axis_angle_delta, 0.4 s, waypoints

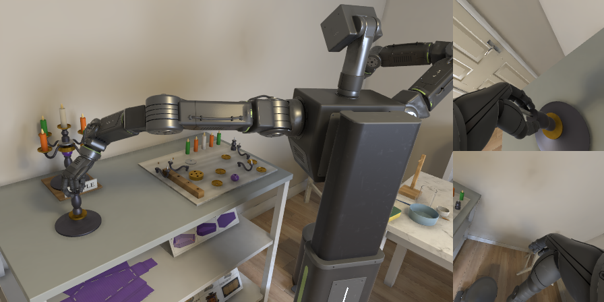R 483 -299 1184, 0 0 -100, 100 0 0, 81, tips 13 -10 103, 18 89 104, 3 90 105, -11 90 102, -24 88 86. L 199 776 941, 0 0 -100, 63 -78 0, 19, tips 12 -23 104, 20 -55 105, 5 -55 105, -9 -34 54, -18 -33 49. Base. Camera -803 594 1543, 87 -25 -42, -24 -97 9

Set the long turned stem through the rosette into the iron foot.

right position: 0.0 0.0 0.0; rotation: 0.92 -0.39 0.02 0.1
left position: -0.1 -0.1 0.0; rotation: 0.00 0.00 -1.00 46.1; gripper: 0.4; thumb: 0.2 -2.0 -0.6; index: -0.1 1.1 -0.3; middle: -0.1 1.0 -0.3; ring: 0.0 0.0 -0.3; little: 0.1 -0.1 -0.3
base: 0.0 0.0 0.0
